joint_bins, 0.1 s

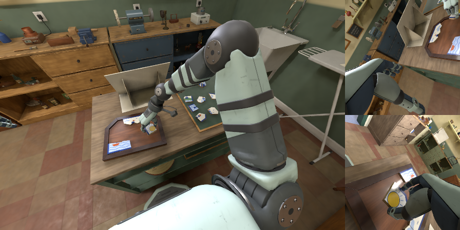R joints 136 1 10 104 -35 -31 -76, 433 -30 75, 0 0 -100, -21 98 0, 28, tips 13 12 104, 13 67 105, 5 38 52, -8 36 47. L joints 169 71 47 99 80 -29 -88, 424 377 274, 1 0 -100, -87 50 -1, 81, tips 13 10 103, 18 -89 104, 3 -90 105, -11 -90 102. Torso joints 678. Base. Head -21 53. Camera 121 -27 564, 56 -22 -80, -37 -93 0

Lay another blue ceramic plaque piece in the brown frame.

127 124 135 125 137 144 149 40 128 128 128 128 128 128 128 128 128 128 128 128 128 128 128 128 128 128 128 255 128 128 128 128 128 128 128 128 128 128 128 128 128 128 128 128 128 128
